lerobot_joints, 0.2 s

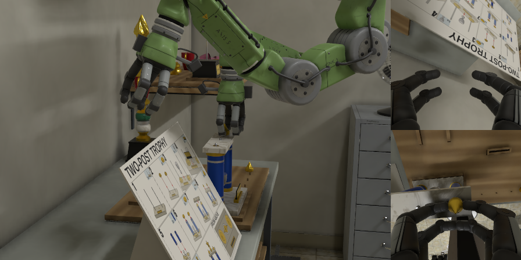R joints -39 -24 75 60 123 144 -105, 380 43 947, 0 0 -100, -6 -100 0, 20, tips 17 -18 130, 18 18 130, -18 6 125, -18 -6 125. L joints 34 1 56 78 125 144 30, 507 471 1084, 35 19 -92, -50 87 -1, 54, tips 18 35 134, 18 -35 134, -18 -34 134, -18 35 134. Torso joints 771. Base. Camera 157 1587 1270, 20 -96 -19, -98 -20 0
{"right_j1.pos": -38.7, "right_j2.pos": -24.1, "right_j3.pos": 74.6, "right_j4.pos": 60.3, "right_j5.pos": 123.3, "right_j6.pos": 143.6, "right_j7.pos": -104.6, "right_grip.pos": 16, "right_thumb_x.pos": 17.1, "right_thumb_y.pos": -18.0, "right_thumb_z.pos": 130.0, "right_index_x.pos": 18.4, "right_index_y.pos": 17.8, "right_index_z.pos": 129.8, "right_middle_x.pos": -18.4, "right_middle_y.pos": 6.0, "right_middle_z.pos": 125.0, "right_ring_x.pos": -18.4, "right_ring_y.pos": -5.7, "right_ring_z.pos": 125.4, "left_j1.pos": 33.5, "left_j2.pos": 0.6, "left_j3.pos": 55.9, "left_j4.pos": 78.4, "left_j5.pos": 124.8, "left_j6.pos": 144.2, "left_j7.pos": 30.1, "left_grip.pos": 43, "left_thumb_x.pos": 18.4, "left_thumb_y.pos": 35.0, "left_thumb_z.pos": 134.0, "left_index_x.pos": 18.4, "left_index_y.pos": -35.0, "left_index_z.pos": 134.1, "left_middle_x.pos": -18.4, "left_middle_y.pos": -34.0, "left_middle_z.pos": 133.8, "left_ring_x.pos": -18.4, "left_ring_y.pos": 34.6, "left_ring_z.pos": 134.4, "t1.pos": 770.6, "forward.pos": 0.0, "left.pos": 0.0, "turn_left.pos": 0.0}

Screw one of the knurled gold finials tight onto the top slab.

{"right_j1.pos": -39.2, "right_j2.pos": -19.3, "right_j3.pos": 68.3, "right_j4.pos": 63.6, "right_j5.pos": 119.9, "right_j6.pos": 147.9, "right_j7.pos": -78.5, "right_grip.pos": 4, "right_thumb_x.pos": 17.9, "right_thumb_y.pos": -0.7, "right_thumb_z.pos": 120.2, "right_index_x.pos": 18.4, "right_index_y.pos": -7.4, "right_index_z.pos": 114.6, "right_middle_x.pos": -18.4, "right_middle_y.pos": -6.0, "right_middle_z.pos": 117.5, "right_ring_x.pos": -18.4, "right_ring_y.pos": 6.1, "right_ring_z.pos": 116.9, "left_j1.pos": 33.4, "left_j2.pos": 0.6, "left_j3.pos": 55.8, "left_j4.pos": 78.3, "left_j5.pos": 124.8, "left_j6.pos": 144.2, "left_j7.pos": 30.2, "left_grip.pos": 43, "left_thumb_x.pos": 18.4, "left_thumb_y.pos": 35.0, "left_thumb_z.pos": 133.9, "left_index_x.pos": 18.4, "left_index_y.pos": -35.4, "left_index_z.pos": 134.4, "left_middle_x.pos": -18.4, "left_middle_y.pos": -34.1, "left_middle_z.pos": 133.5, "left_ring_x.pos": -18.4, "left_ring_y.pos": 34.2, "left_ring_z.pos": 134.2, "t1.pos": 770.7, "forward.pos": 0.0, "left.pos": 0.0, "turn_left.pos": 0.0}
